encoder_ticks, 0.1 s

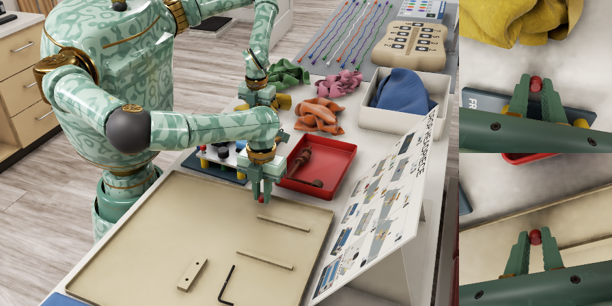R joints 103 27 -106 85 -115 89 -55, 561 -142 33, 1 0 -100, 100 -6 1, 17. L joints 118 47 -127 127 -118 75 -37, 399 211 25, -1 1 -100, 100 -6 -1, 17. Torso joints 243. Base. Camera 881 -894 737, -39 72 -57, 90 44 -6
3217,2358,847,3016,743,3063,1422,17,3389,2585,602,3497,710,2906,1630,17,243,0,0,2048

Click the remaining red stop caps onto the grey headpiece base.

3253,2363,853,3032,757,3095,1413,0,3424,2592,616,3509,741,2934,1610,0,243,0,0,2048
